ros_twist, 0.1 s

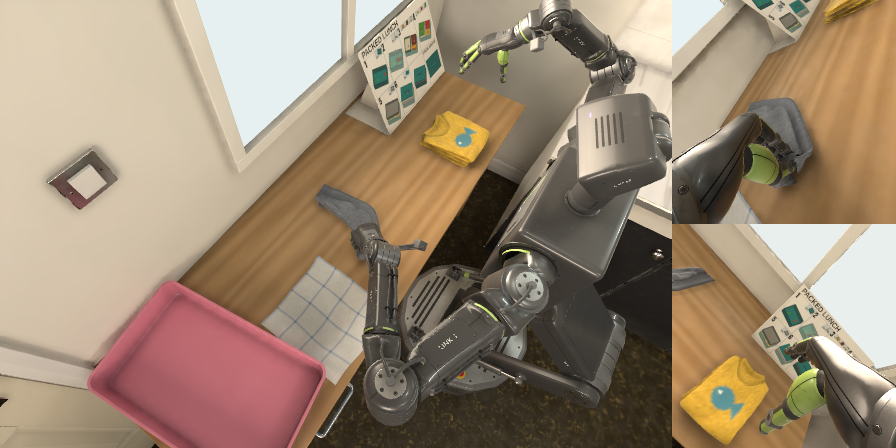R 378 -350 268, 0 -1 -100, 96 27 0, 96, tips 15 -12 123, 21 106 124, 4 106 125, -13 107 122, -28 104 102. L 379 197 29, 5 -5 -100, -76 65 -7, 0, tips 14 -33 125, 21 -48 125, 2 -47 125, -12 -47 122, -28 -49 109. Base. Camera 175 624 980, 30 -39 -87, -80 -60 -1

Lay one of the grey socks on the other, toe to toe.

right_twist: {linear: {x: 0.003, y: 0.000, z: -0.001}, angular: {x: 0.00, y: 0.00, z: 0.00}}
right_gripper: {position: 0.096}
right_thumb: {thumb_x: 0.000, thumb_y: 0.000, thumb_z: 0.000}
right_index: {index_x: 0.000, index_y: 0.000, index_z: 0.000}
right_middle: {middle_x: 0.000, middle_y: 0.000, middle_z: 0.000}
right_ring: {ring_x: 0.000, ring_y: 0.000, ring_z: 0.000}
right_little: {little_x: 0.000, little_y: 0.000, little_z: 0.000}
left_twist: {linear: {x: 0.064, y: -0.031, z: 0.141}, angular: {x: 0.25, y: 0.21, z: 0.26}}
left_gripper: {position: 0.000}
left_thumb: {thumb_x: 0.000, thumb_y: 0.000, thumb_z: 0.000}
left_index: {index_x: 0.000, index_y: 0.000, index_z: 0.000}
left_middle: {middle_x: 0.000, middle_y: 0.000, middle_z: 0.000}
left_ring: {ring_x: 0.000, ring_y: 0.000, ring_z: 0.000}
left_little: {little_x: 0.000, little_y: 0.000, little_z: 0.000}
cmd_vel: {linear: {x: 0.000, y: 0.000}, angular: {z: 0.00}}
